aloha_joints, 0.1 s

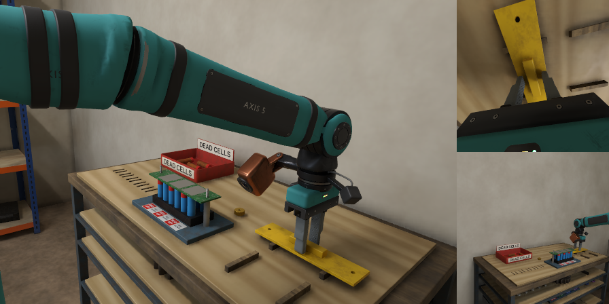R joints 45 -7 112 0 74 -96, 431 -364 44, 0 0 -100, -79 62 0, 36. Base. Camera -169 -297 377, 95 16 -26, 18 -98 5
[0.778, -0.114, 1.962, 0.000, 1.294, -1.682, 0.33, 0.000, 0.000, 0.000]

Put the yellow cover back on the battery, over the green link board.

[0.778, -0.116, 1.965, -0.002, 1.287, -1.681, 0.08, 0.000, 0.000, 0.000]
